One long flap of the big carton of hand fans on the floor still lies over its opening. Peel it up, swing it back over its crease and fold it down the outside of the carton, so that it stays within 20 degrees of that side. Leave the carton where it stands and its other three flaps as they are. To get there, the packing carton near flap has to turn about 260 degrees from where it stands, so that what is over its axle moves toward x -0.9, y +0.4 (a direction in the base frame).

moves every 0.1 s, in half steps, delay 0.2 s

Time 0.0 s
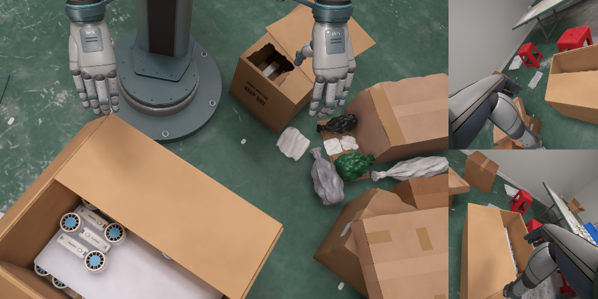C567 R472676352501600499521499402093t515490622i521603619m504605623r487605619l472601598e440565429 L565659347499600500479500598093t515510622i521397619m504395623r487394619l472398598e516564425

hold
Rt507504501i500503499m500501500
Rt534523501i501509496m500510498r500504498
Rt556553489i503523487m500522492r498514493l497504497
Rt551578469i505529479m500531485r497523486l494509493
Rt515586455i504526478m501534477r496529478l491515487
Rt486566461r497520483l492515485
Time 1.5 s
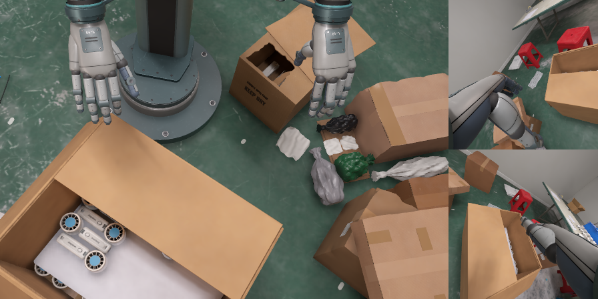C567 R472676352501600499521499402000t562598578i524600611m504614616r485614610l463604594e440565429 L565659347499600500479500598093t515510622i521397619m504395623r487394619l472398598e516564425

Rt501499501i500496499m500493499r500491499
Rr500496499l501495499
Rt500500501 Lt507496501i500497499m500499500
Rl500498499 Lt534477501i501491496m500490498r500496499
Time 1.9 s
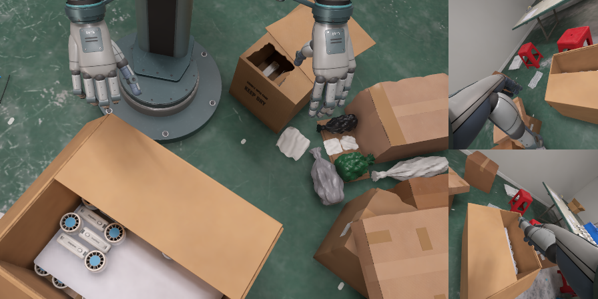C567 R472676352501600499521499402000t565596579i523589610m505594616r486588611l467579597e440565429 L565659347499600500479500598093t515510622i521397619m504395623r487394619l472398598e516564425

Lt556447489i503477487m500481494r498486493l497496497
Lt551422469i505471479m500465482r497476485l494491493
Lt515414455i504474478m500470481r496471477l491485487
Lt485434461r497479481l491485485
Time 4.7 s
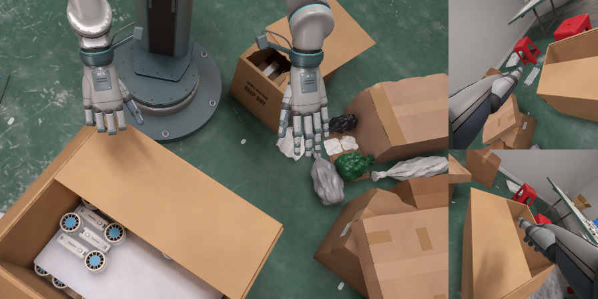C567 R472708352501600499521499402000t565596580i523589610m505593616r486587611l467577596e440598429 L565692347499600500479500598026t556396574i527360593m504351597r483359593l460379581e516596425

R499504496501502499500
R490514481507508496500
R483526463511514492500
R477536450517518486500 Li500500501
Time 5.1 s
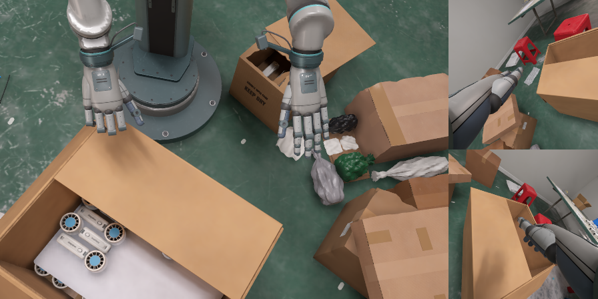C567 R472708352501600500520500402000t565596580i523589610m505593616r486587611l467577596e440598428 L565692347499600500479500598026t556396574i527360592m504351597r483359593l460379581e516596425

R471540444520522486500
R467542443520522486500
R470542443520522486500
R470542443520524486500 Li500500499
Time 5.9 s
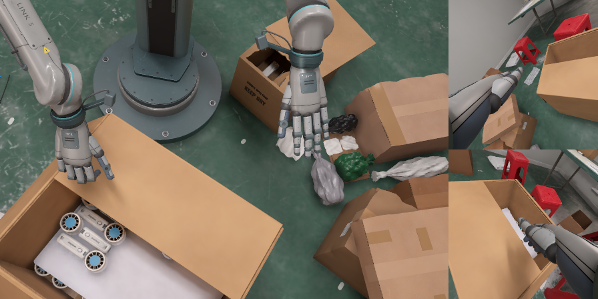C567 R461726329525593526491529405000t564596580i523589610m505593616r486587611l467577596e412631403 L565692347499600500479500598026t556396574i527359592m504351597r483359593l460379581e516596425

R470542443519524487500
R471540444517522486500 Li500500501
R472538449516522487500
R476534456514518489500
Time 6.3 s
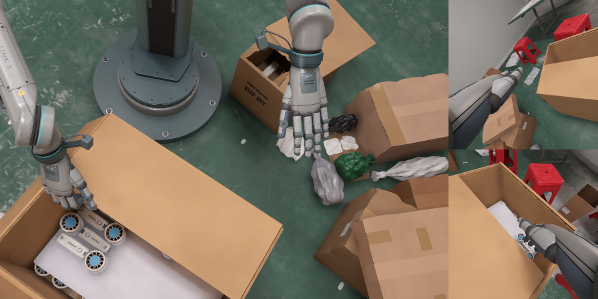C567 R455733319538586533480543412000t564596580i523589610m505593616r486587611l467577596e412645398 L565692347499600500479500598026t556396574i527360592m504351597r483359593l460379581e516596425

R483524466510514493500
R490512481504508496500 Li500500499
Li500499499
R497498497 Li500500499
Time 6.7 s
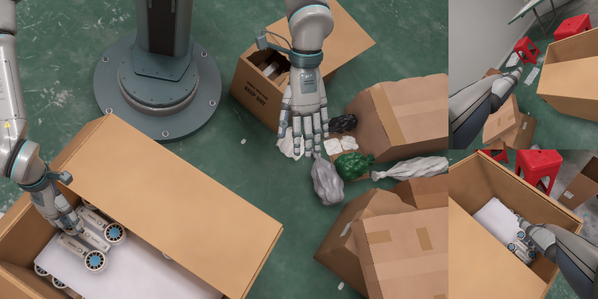C567 R451741310550578537473555421000t564596580i523589610m505593616r486587611l467577596e422664394 L565692347499600500479500598026t556396574i527360593m504351597r483359593l460379581e516596425

hold
hold
R503526506 L496500501499494507500
R507554513 L491500503497486517500
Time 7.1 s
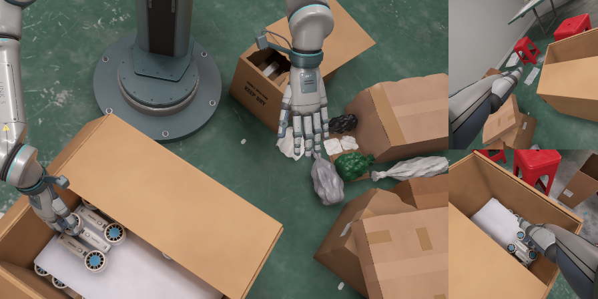C567 R451741309550578537473555421000t564596580i523589610m505593616r486587611l467577596e422664394 L565692347499600500479500598026t556396574i527360592m504351597r483359593l460379581e516596425

R512568521 L487500501496482521500i500500501
R518568527 L487498501496482521500
R524562536e489500503 L487496501497482523500
R528548543 L489496503497480523500
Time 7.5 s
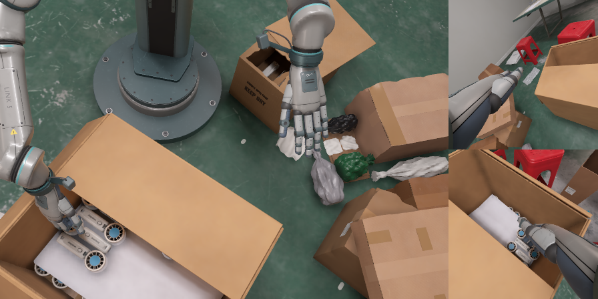C567 R452752313550578537473555421000t564596580i524589610m505593616r486587611l467577596e421669395 L563692347488599497469499595026t556396574i527360592m504351597r483359593l460379581e516596426

R528512546 L490494501496480521500
R525472543501500499500 L490492501497482520500
R519442534506498494500 L490492501496484521500
R511428523510494493500 L493494501497484520500
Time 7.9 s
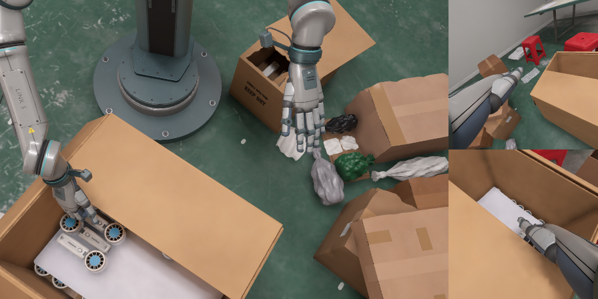C567 R458758321550578537473555421000t564596580i523589610m505593616r486587611l467577596e416661395 L560690347473596491456496590026t556396574i527360593m504351597r483359593l460379581e515596426

R506414511511492489500 L493494499497484520500
R500406506516490485500 L493492499496484518500e508494506
R501400510517490483500 L496492499496482518500e510494507
R507396518517490480500 L496494499497482520500
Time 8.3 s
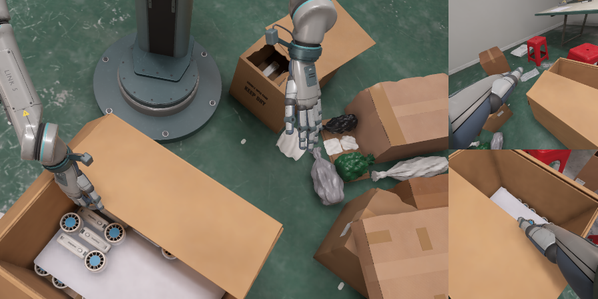C567 R461744326553573543478560423000t564596580i523589610m505593616r486587611l467577596e412654397 L558689347461591485447491585026t556396574i527360593m504351597r483359593l460379581e516595427

R518402536519490479500i500499500 L494496497497484520500
R526412550519490479500e477464517 L494496497496484518500
R535424561517490480500e476460521 L496496496496484518500
R540434573514492480500i500498499e467466524 L496496496497484520500
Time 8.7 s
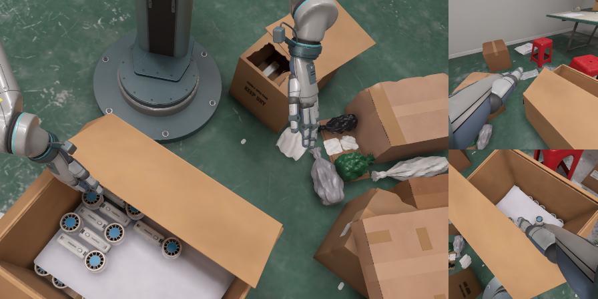C567 R463720332560557556495573432000t564596580i523589610m505593616r486587611l467577596e406645400 L556687346450583476438485577026t556396574i527360593m504351597r483359593l460379581e518594428

R546448581513494482500e456484526 L497496494497482520500
R551460587514494483500e456496526 L497498494496482521500
R553480588513494485500i500499500e466498522 L497498494496482521500
R555498591512494483500 L500500494496482521500
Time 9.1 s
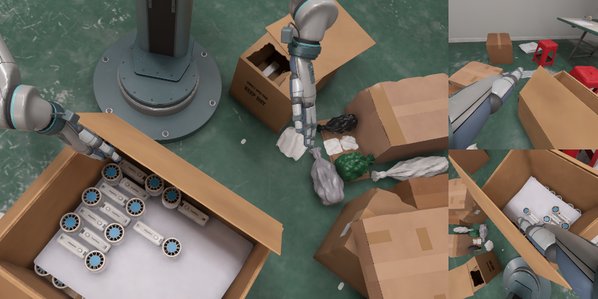C567 R471707347563544564507579439000t564596580i523588609m505593616r486587611l467577596e400640405 L555686345443576468432478570026t556396574i527360593m504351597r483359593l460379581e519594428

R553520588512496483500 L500498492496482521500
R551542587512496483500i500501501 L500498492496480521500
R547560580511496486500e484552498 L502498490495478524500
R539562568507498490500e490554496 L502504490495478527500
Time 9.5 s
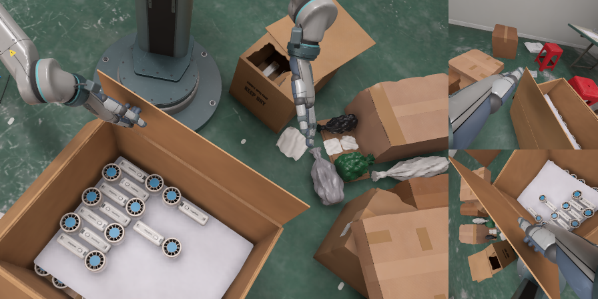C567 R484707368565529570520582447000t564596580i523587609m505592616r486587611l467577596e392644409 L555685343436563456427467560026t556396574i527360593m504351597r483359593l460379581e521594427

R521538547503500494500 L502534487497480525500
R501506527m500501501 L503568489498482521500
R477464505 L507590493500484520500
R459430495 L513600502500482520500e534546414
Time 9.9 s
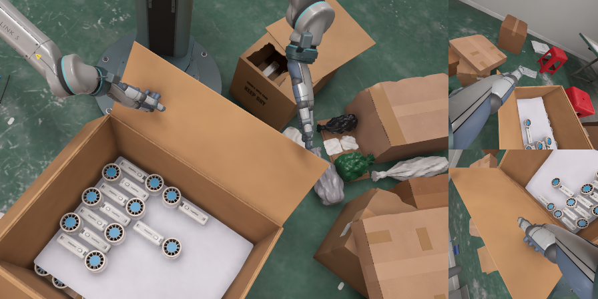C567 R491716380566522572526583451000t564596580i523589610m505592616r486587611l467577596e390651409 L555687341433551446425456550026t556396574i527360593m504351597r483359593l460379581e524595424

R452414491 L525598523500482517500e541552418
R451414490m500500499 L535596539501482518500l501501502e557554427
R455422491 L536600537501482521500r496498497l502502502e569564430
R462432490 L529608524500480523500r492497497
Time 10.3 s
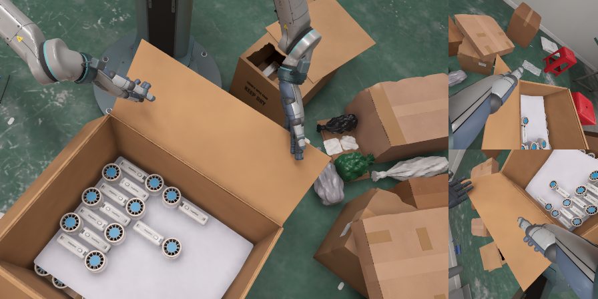C567 R482702380566522572526583450000t564596580i523589610m505593617r486587611l467577596e383643417 L560710343435541436426445540026t556396574i527360593m504351597r489361595l458378578e535606403

R472452488 L517614506501480524500m499499499r487495495l504504506
R482470490503498500500 L506618489501480527500m496497498r483492493l505505507
R492488491 L492620466501478530500m496495495r481490491l509505510e551602453
L484614449500478531500m495495494r479490491l512508517e537600461
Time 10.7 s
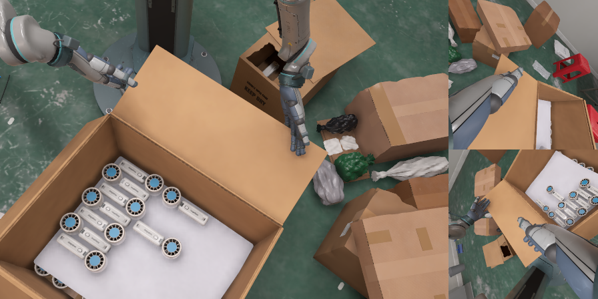C567 R475688380566523572526583450000t564596580i523589610m505593616r486587611l467577596e380640422 L569731351442535426427438528024t556396574i527360593m510355601r498368601l450373567e549624390

L472600437497478531500m494498497r481490489l514512525e527594471
L478596443500476525500m498499499r496497496l505504507
R501498501 L478586435500474523500m499501501r501500500l500501502
L473578426501474518500m501501501
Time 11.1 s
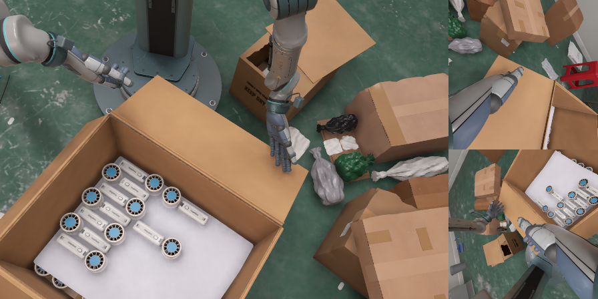C567 R474688379566522572526583451000t564596580i523589610m505593616r486587611l467577596e380640422 L567752342449527418434427517027t556396574i527360593m505350596r478358591l461379580e553640384

L468560422501476516500r503502502l499500500
L466546422501478513500r503502502
L464534429503484509500r504501502e472536491
Re499500501 L464524437501492504500e469532494
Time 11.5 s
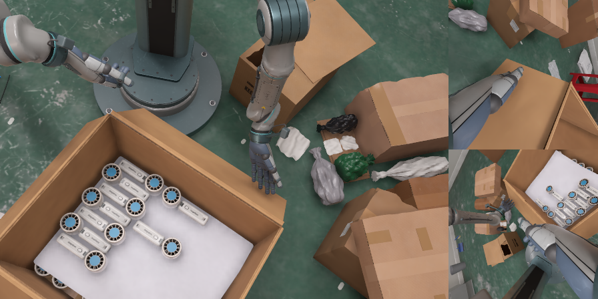C567 R474687379565522573526583451000t564596580i523589610m505593616r486587611l467577596e380640422 L562768327462520410443418506026t556396574i527360593m504350597r480357591l461380582e554655381

L467516449r502501501
L475512460r501500500
R501500501 L485506479
Lr500501501
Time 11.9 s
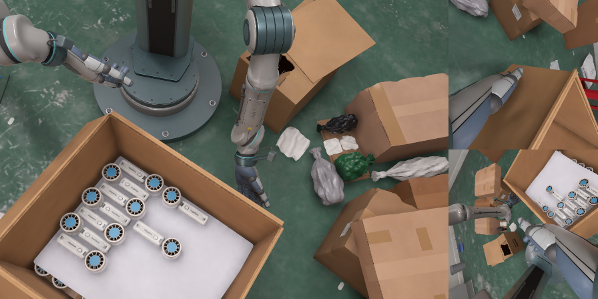C567 R474687379565522572526583451000t564596580i523589610m505593616r486587611l467577596e380640422 L555774313468519407446416501026t556396574i527360593m505350597r483358592l461380581e549663380

Lr499501501
L500500500
L503498503
L519482529
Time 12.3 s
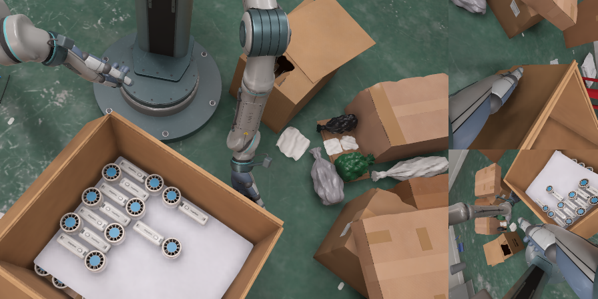C567 R474687379565522573526583451000t564596580i523589610m505593616r486587611l467577596e380640422 L554775311468520407446416500026t556396574i527360593m505350597r483358592l461380581e548664380

L538460556r499500500
L542438563e527428507
L536426557e527418513
L531414546500498500500e525410520
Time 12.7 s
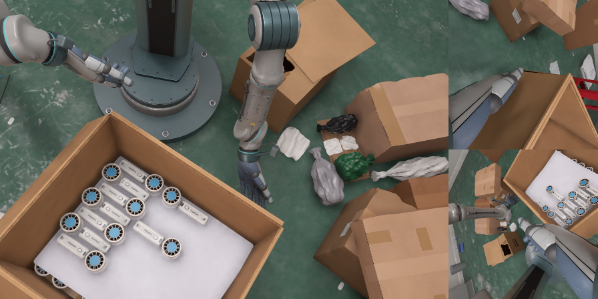C567 R474687379565522573526583451000t564596580i523589610m505593616r486587611l467577596e380640422 L560767320468520407446416500026t556396574i527360593m504350597r482358592l461380581e552654381

L525410537e519410526
L518416527e514418528
L511432517e510436527
L507460507e505464517
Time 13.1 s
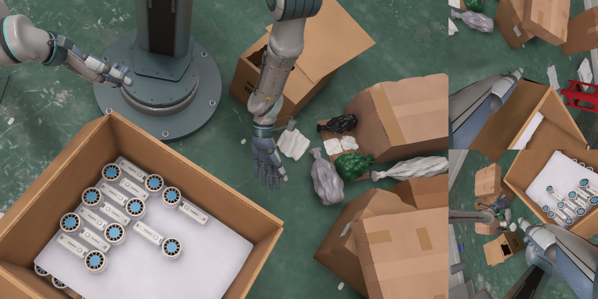C567 R474687379565522573527583451000t564596580i523589610m505593616r486587611l467577596e380640422 L565749329469520407446416500026t556396574i527360593m504350597r482358592l461380581e556635386

Le503488506
hold
hold
hold
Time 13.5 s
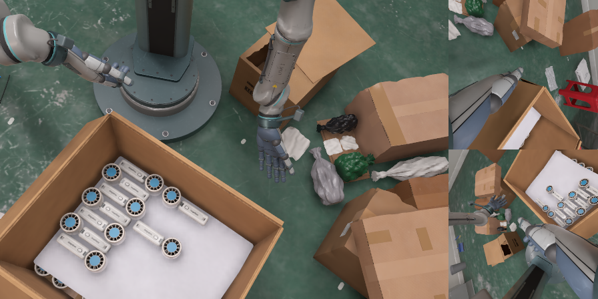C567 R474687379565522573526583451000t564596580i523589610m505593616r486587611l467577596e380640422 L566744330469520407446416500026t556396574i527360593m504350597r482358592l461380581e557630388

hold
hold
hold
hold
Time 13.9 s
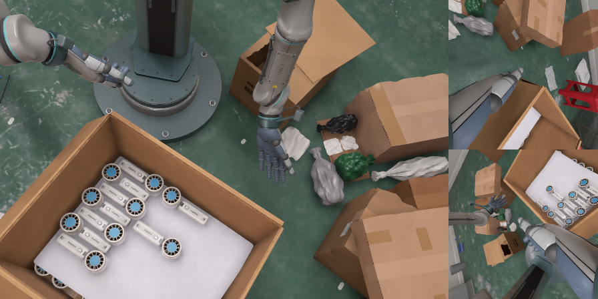C567 R474687379565522573526583451000t564596580i523589610m505593616r486587611l467577596e380640422 L566744330469520407446416500026t556396574i527360593m504350597r482358592l461380581e557631388

hold
hold
hold
hold
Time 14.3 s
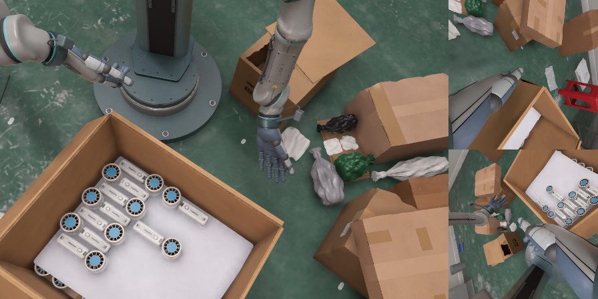C567 R474687379565522573526583451000t564596580i523589610m505593616r486587611l467577596e380640422 L566744330469520407446416500026t556396574i527360593m504350597r482358592l461380581e557631388

done
